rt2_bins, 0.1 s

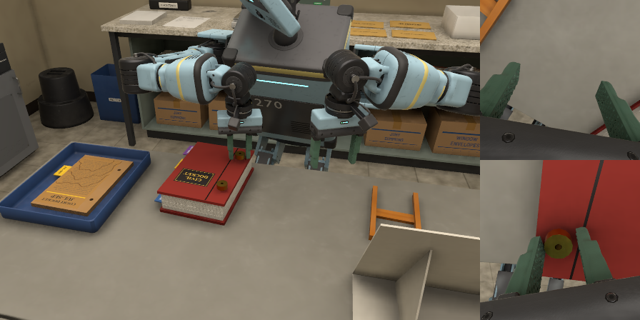R 427 -38 84, -1 -1 -100, 42 -91 0, 34. L 494 214 158, -1 0 -100, 53 -85 0, 80. Base. Camera 1272 280 632, -79 -30 -53, -35 94 -1

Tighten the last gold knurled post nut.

0 128 128 128 128 128 169 176 128 128 128 128 128 128 69 128 128 128
